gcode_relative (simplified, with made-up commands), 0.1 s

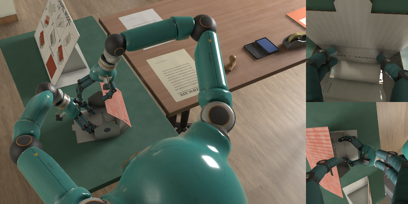R 472 -76 1048, 18 34 -92, 45 81 38, 71, tips 0 -44 142, 12 44 144, -12 44 144. L 506 -89 871, -40 -52 -75, 84 -54 -8, 78, tips 0 48 146, 12 -47 147, -12 -47 147. Base. Camera -263 407 1993, 45 -49 -75, -70 -71 5

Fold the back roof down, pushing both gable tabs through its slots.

T1 G91 G1 X-7.7 Y-17.8 Z10.5 A0.3 B-1.8 C2.7 S78.6
T1 M100 (index) 0.0 1.8 0.5
T1 M100 (middle) 0.0 1.5 0.5
T2 G91 G1 X0.0 Y0.0 Z0.0 A0.0 B0.0 C0.0 S75.2
